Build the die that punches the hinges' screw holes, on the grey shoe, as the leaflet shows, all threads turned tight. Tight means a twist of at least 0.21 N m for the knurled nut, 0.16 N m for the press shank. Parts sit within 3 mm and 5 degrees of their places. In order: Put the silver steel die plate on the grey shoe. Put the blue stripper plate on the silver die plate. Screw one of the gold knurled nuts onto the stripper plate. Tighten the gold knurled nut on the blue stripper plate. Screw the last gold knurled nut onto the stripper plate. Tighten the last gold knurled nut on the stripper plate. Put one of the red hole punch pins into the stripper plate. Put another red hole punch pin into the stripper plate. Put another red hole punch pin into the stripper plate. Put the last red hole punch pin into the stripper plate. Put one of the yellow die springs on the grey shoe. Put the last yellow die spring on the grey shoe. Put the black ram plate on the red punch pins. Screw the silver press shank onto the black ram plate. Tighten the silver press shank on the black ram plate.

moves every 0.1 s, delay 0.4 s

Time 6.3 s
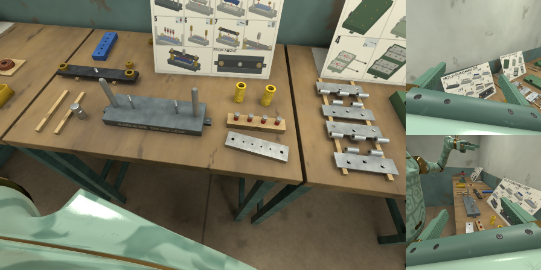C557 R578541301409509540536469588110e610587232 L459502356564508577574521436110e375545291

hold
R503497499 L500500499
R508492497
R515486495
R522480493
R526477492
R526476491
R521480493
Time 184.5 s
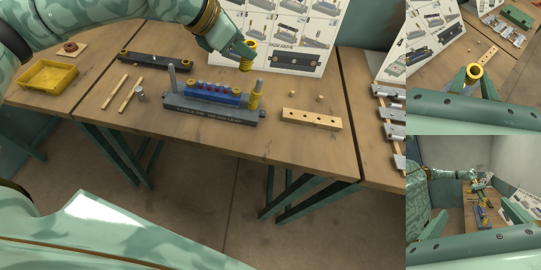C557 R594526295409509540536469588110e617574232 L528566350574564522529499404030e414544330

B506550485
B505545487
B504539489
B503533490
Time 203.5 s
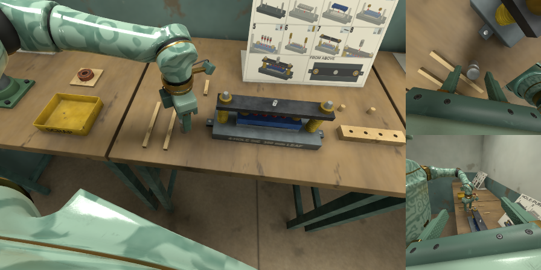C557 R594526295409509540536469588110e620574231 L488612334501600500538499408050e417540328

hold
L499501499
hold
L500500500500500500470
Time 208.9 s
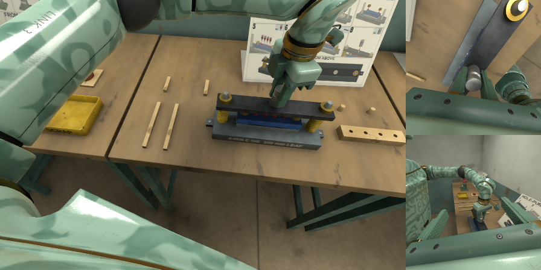C557 R594526295409509540536469588110e620574231 L547590334501600499499499400026e475527326

L499500500500548500500
L499500500500549500500
L499500500500549500500e500499500
L499500500500549500500
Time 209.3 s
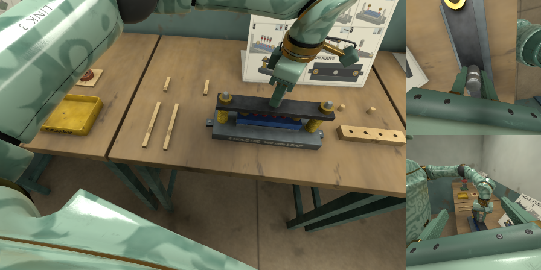C557 R594526295409509540536469588110e620574232 L547590334501600499431500428026e475525326

L499499500500549500500
L499499500500549500500
L499499500500549500500
L499499500500545500500
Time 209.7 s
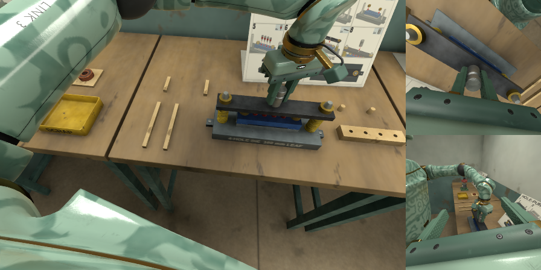C557 R594526295409509540536469588110e620574232 L547590334501600500400501495026e475524326

L499499500500528500500
hold
hold
hold
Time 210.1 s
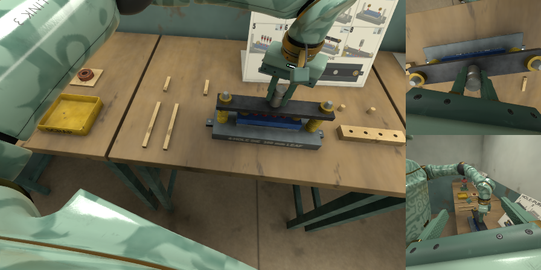C557 R594526295409509540536469588110e620574232 L547590334501600500422501563026e475522325

L499500500500500500512
hold
hold
L500500499
L500500499500488500500
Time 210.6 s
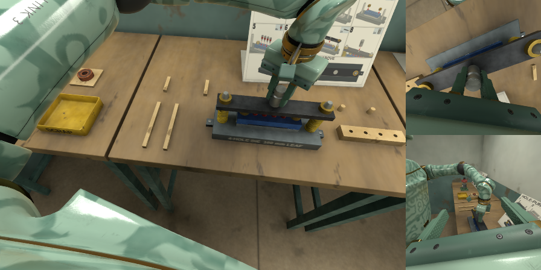C557 R594526295409509540536469588110e620574232 L547590334501600500428501569026e475522325

L500500499500466500500
L500500499500451500500
L500500500500447500500
L500499500500447500500e498508502
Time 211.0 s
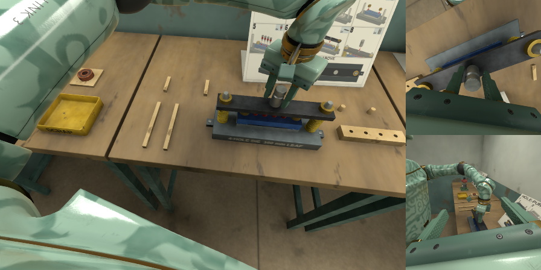C557 R594526295409509540536469588110e620574232 L547590334501600500426501567038e475522325

L500499500500447500500
L499500500500446500500
L499499499500446500500
L500499499501447500500
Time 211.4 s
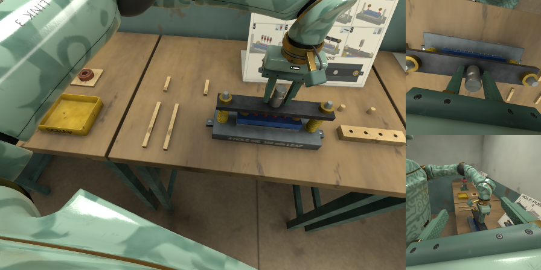C557 R594526295409509540536469588110e620574232 L547590334501600499400501501038e475524326

L500499499501447500500
L500500499500447500500
L499500500500447499500
L499499500500447499500
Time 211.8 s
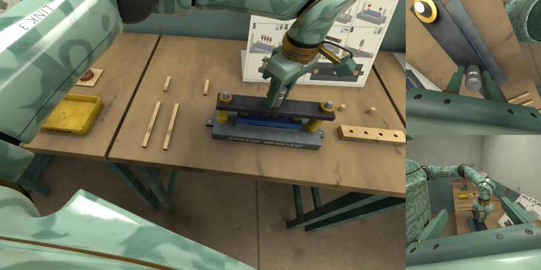C557 R594526295409509540536469588110e620574232 L547590334501600499432500427038e475526326

L500499500500446500500
L500500500500446500500
L500500499500447500500
L500499499500447500500
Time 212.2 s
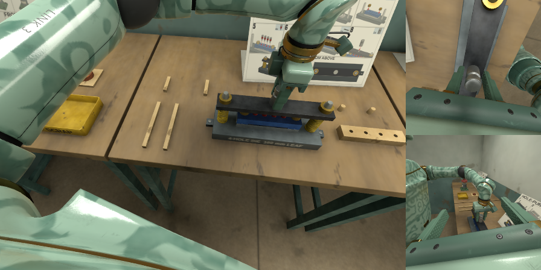C557 R594526295409509540536469588110e620574232 L547590334501600499506499400038e474528327

L500499499500447500500
L500500499500447500500e500511501
L500500500500447500500
L500500500500446500500
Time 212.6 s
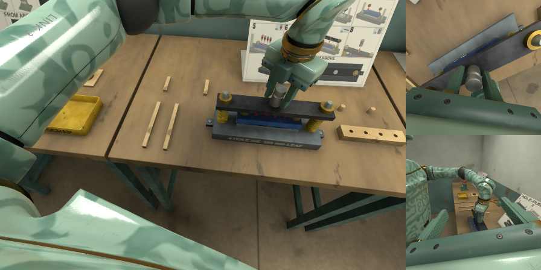C557 R594526295409509540536469588110e620574232 L547590334501600499578499437038e474531327

L500499500500446500500
L499499499500447500500
L500499499500447500500
L500500499500447500500
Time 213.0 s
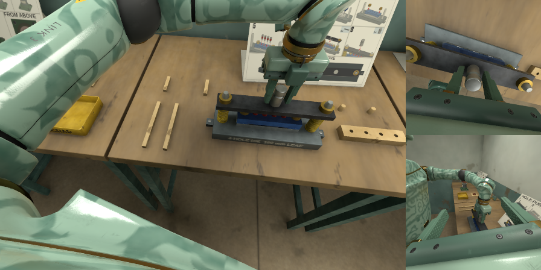C557 R594526295409509540536469588110e620574232 L547590334501600499599499514038e474535327

L500500499500447500500
L500499500500447500500
L500499500500447500500e501513498
L499499500500459500500
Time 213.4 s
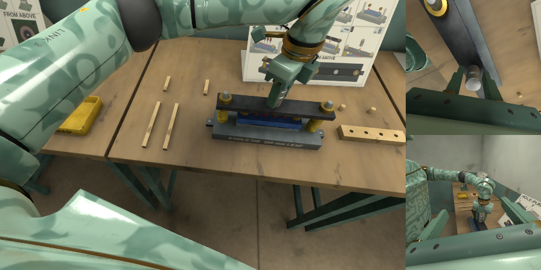C557 R594526295409509540536469588110e620574232 L547590334501600499557500582038e474538327

L499500499500481500500
L500500499500495500500
hold
L500500500500501500481
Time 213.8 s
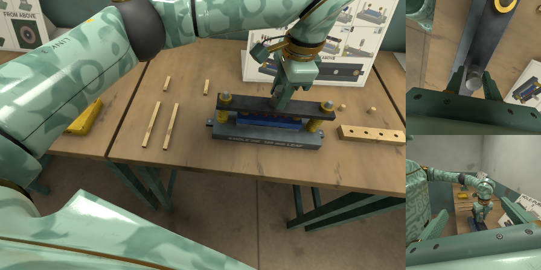C557 R594526295409509540536469588110e620574232 L547590334501600500489501599038e475542327

hold
hold
hold
L499499499500512500500
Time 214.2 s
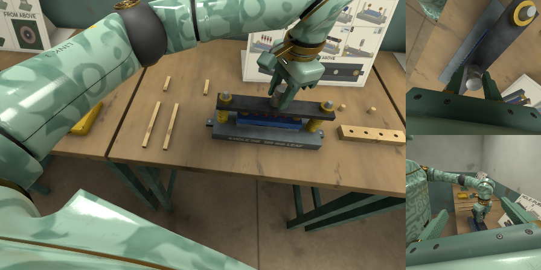C557 R594526295409509540536469588110e620574232 L547590334501600499471501596038e475543326

L499499499500534500504
L499500499500549500500
L499500500500553500500
L499500500500553500500
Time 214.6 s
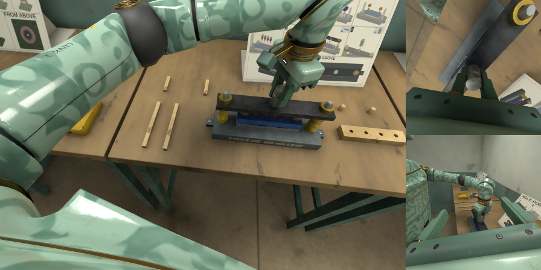C557 R594526295409509540536469588110e620574232 L547590334501600499479501598027e475543327

L499500500500553500500
L499500500501553500500
L499500500501553500500
L499500501500554500500
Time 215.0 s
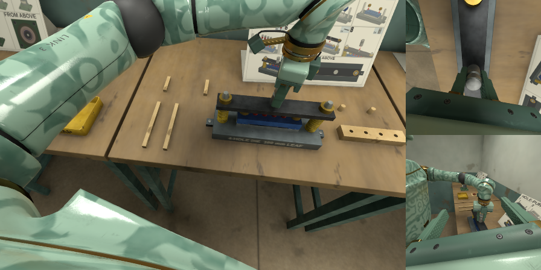C557 R594526295409509540536469588110e620574232 L547590334501600499554500584027e474538327

L499500501501554500500
L499500501501553500500
L500500501500553500500e500495499
L500500501500553500500
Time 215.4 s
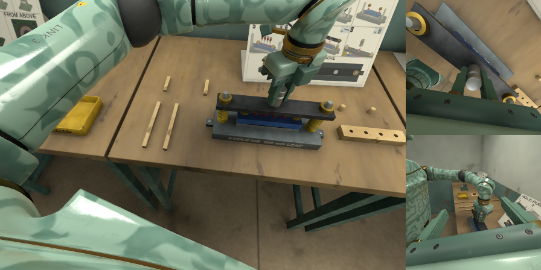C557 R594526295409509540536469588110e620574232 L547590334501600499599499517027e474534327

L500500500501554500500
L500500500501554500500
L500500501500553500500
L500500500500553500500
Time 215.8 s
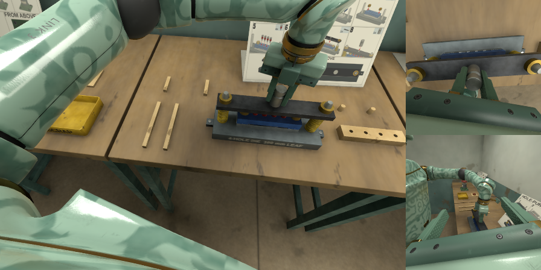C557 R594526295409509540536469588110e620574232 L547590334501600499580498440027e474531327

L500500500500554500500
L501500500500554500500
L501500499500553500500
L500500499500553500500e501499500
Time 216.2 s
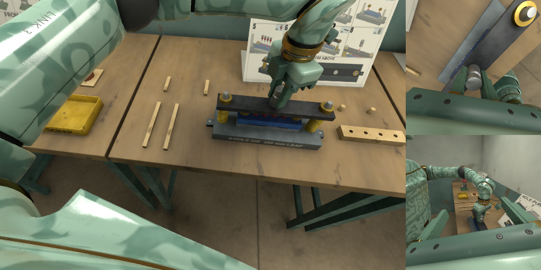C557 R594526295409509540536469588110e620574232 L547590334501600499510499401027e474528327

L500500499500554500500
L500500499500554500500
L500499499500553500500
L500499498500553500500
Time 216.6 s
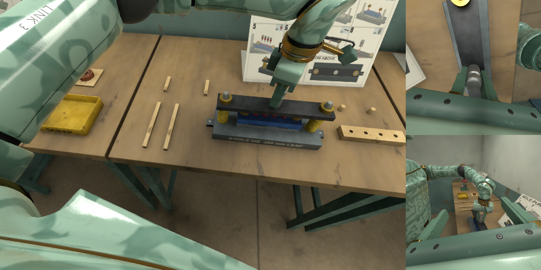C557 R594526295409509540536469588110e620574232 L547590334501600499434500425027e475525326

L499499498500554500500
L499499498500553500500
L499499498500553500500
L499499498500541500500
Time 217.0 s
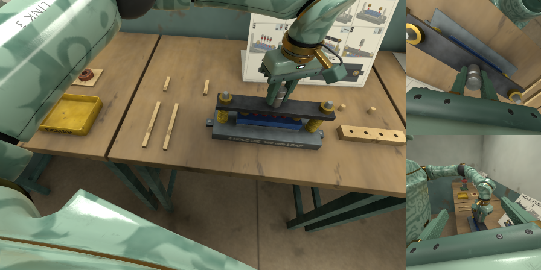C557 R594526295409509540536469588110e620574231 L547590334501600500400501497027e475523326

L499499499500519500500
L498499499500505500500
hold
hold
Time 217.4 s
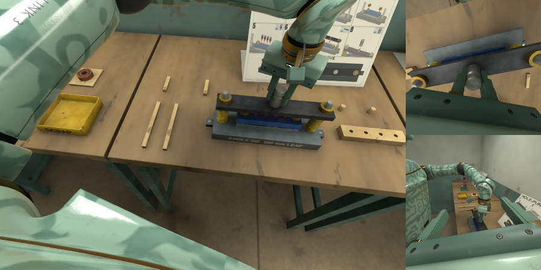C557 R594526295409509540536469588110e620574231 L547590334501600500425501566027e475521325

L498500499500499500511
L498500499500496500500
L499500499500477500500
L500500499500456500500
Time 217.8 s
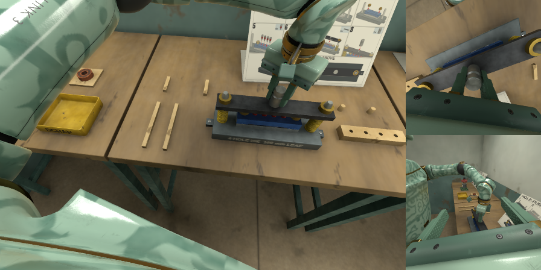C557 R594526295409509540536469588110e620574231 L547590334501600500428501570027e475521325

L500500500500448500500
L500499500500447500500
L500499499500446500500e498508502
L500500499500446500500
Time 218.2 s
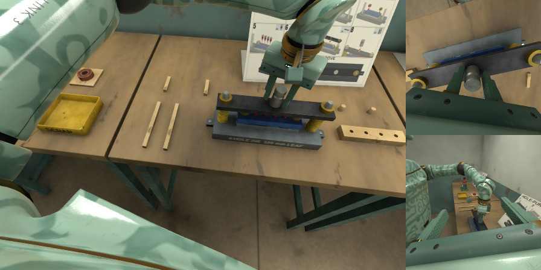C557 R594526295409509540536469588110e620574232 L547590334501600499409501541038e475522325

L500500500500447500500
L499499500501447500500
L499499500501447500500
L500499500500447500500
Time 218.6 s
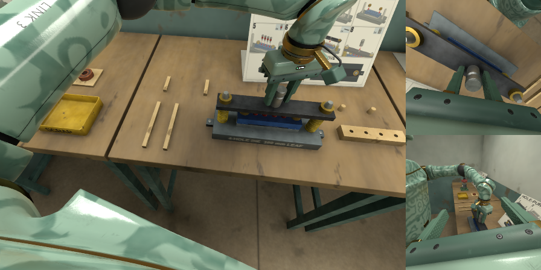C557 R594526295409509540536469588110e620574232 L547590334501600499408501460038e475525326

L500500500500446500500
L500500499500446500500
L500499499501447499500
L500499499501447499500
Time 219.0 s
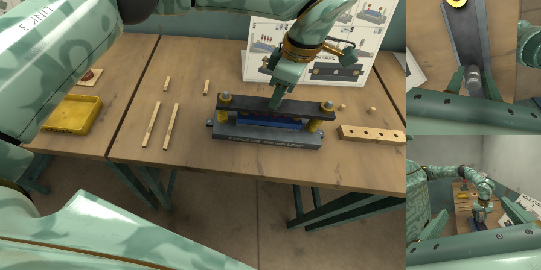C557 R594526295409509540536469588110e620574232 L547590334501600499466500406038e475526326

L499500500500447500500
L500500500500447500500
L500499500500447500500e500509500
L500499499500447500500
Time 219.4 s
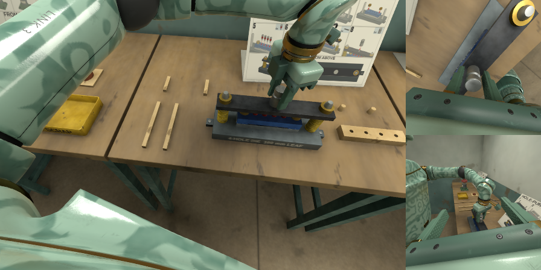C557 R594526295409509540536469588110e620574232 L547590334501600500537499407038e474528327

L499500499500446500500
L500500499500446500500
L500499500500447500500
L500500499500447500500
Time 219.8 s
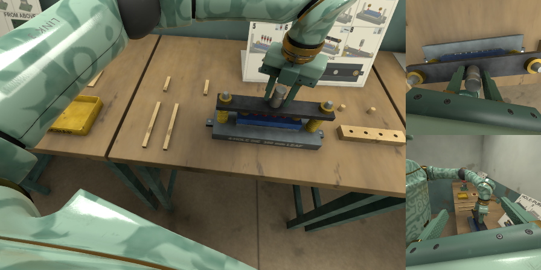C557 R594526295409509540536469588110e620574232 L547591335501600499596499473038e474533327

L499500499500447500500
L500499500500447500500
L500499500500447500500e501512500
L500499499500447500500
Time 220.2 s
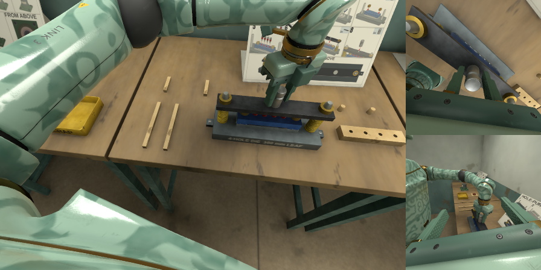C557 R594526296409509540536469588110e620574231 L547591334501600499585500553038e474536327

L500500499500446500500
L500499500500450500500
L499500499500470500500
L499500499500490500500
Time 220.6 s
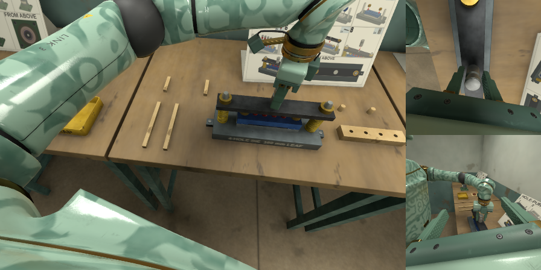C557 R594526295409509540536469588110e620574232 L547590334501600499530500596038e474539327

L500499500
L500499500500500500482
hold
hold
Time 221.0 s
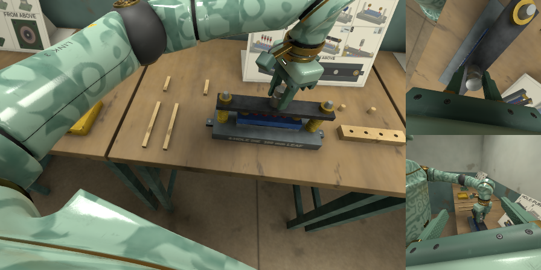C557 R594526295409509540536469588110e620574232 L547590334501600499472501596038e475543327

hold
L499500499500504500500
L499500499500523500504
L499500499500543500500
L499500500501552500500
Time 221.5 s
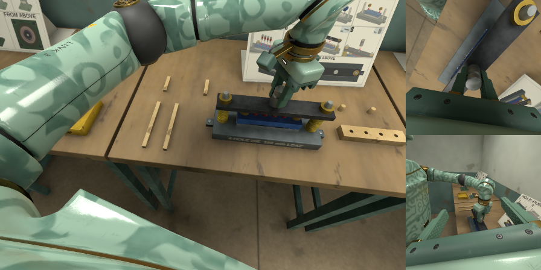C557 R594526295409509540536469588110e620574232 L547590334501600499471501596027e475543327

L499500500501554500500
L499500500500554500500
L499500500500554500500
L499500501501554500500
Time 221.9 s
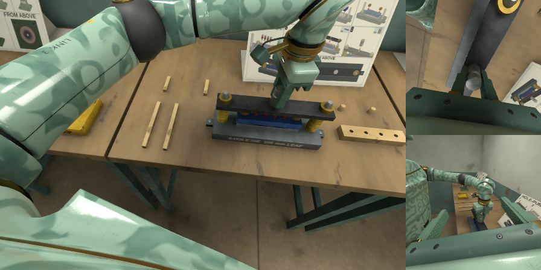C557 R594526295409509540536469588110e620574232 L547590334501600499505501600027e474541327

L499500501501554500500
L499500501500553500500e500495500
L500500501500553500500
L500500501501554500500
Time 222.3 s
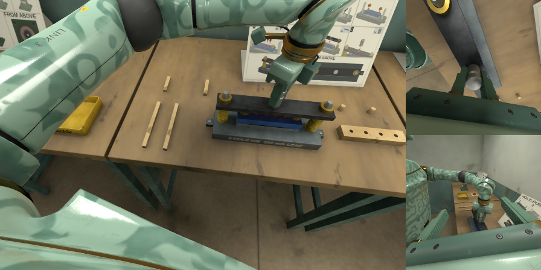C557 R594526295409509540536469588110e620574232 L547590334501600499577500564027e474536327

L500500501501554500500
L500500501501554500500
L500500501500554500500
L500500501500553500500
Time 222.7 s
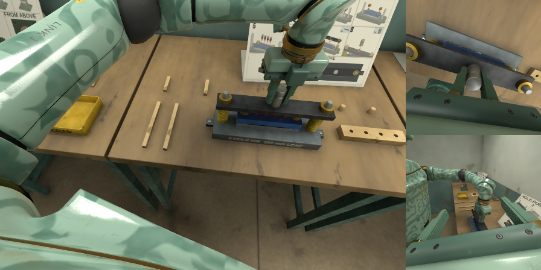C557 R594526295409509540536469588110e620574232 L547590334501600499597499477027e474532327

L501500500500553500500
L501500500500554500500
L501500500500554500500
L501500500500553500500
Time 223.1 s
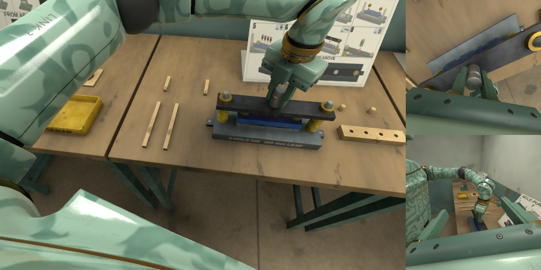C557 R594526295409509540536469588110e620574232 L547590334501600499549499413027e474528327

L501500500500553500500
L501500499500554500500
L500500499500554500500e501500500
L500500499500553500500
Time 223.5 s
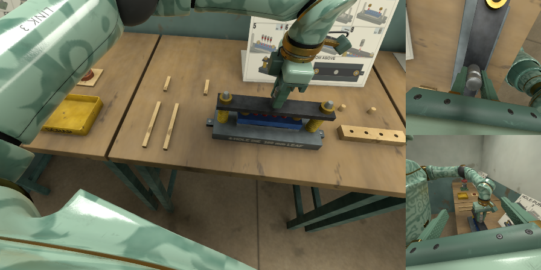C557 R594526295409509540536469588110e620574232 L547590334501600499469500405027e475525326

L500500499500553500500
L500500498500554500500
L500500498500554500500
L499500498500553500500
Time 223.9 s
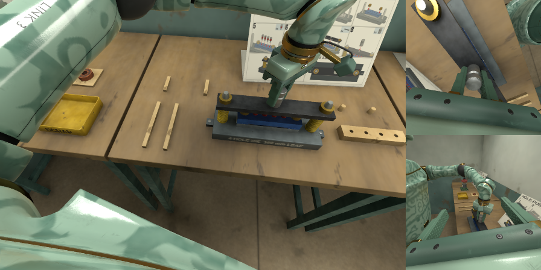C557 R594526295409509540536469588110e620574231 L547590334501600500409501458027e475524326

L499500498500549500500
L499500499500531500500
hold
hold
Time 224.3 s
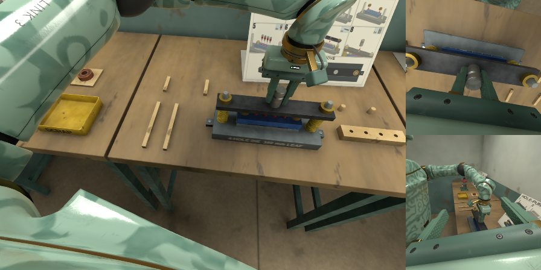C557 R594526295409509540536469588110e620574231 L547590334501600500407501538027e475522325

L498500499500500500500
hold
L498500499500500500511
hold
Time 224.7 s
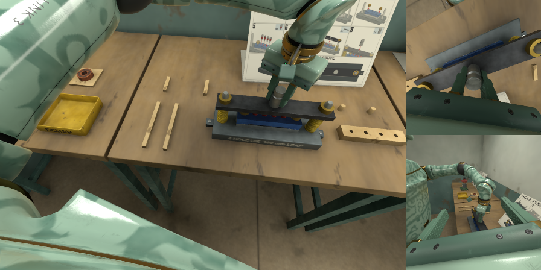C557 R594526295409509540536469588110e620574232 L547590334501600500428501569027e475522325

L499500499500495500500
L500500499500476500500
L500500500500457500500
L500500500500449500500
L500500499500447500500
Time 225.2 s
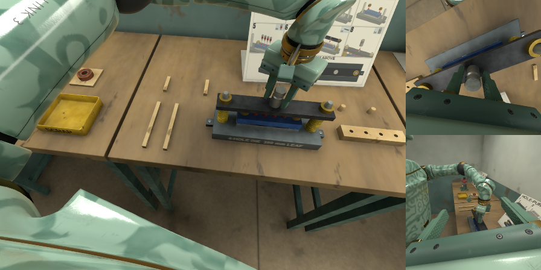C557 R594526295409509540536469588110e620574232 L547590334501600499428501570038e475522325

L500499499500446500500
L500499500500446500500
L500499500500447500500e498506501
L499500499500447500500
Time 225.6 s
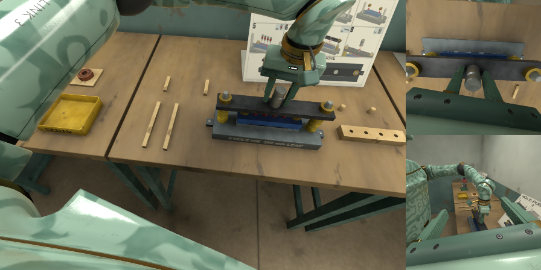C557 R594526295409509540536469588110e620574232 L547591334501600499401501511038e475523325

L499500500501447500500
L500500500501447500500
L500500499500446500500
L500499499500446500500
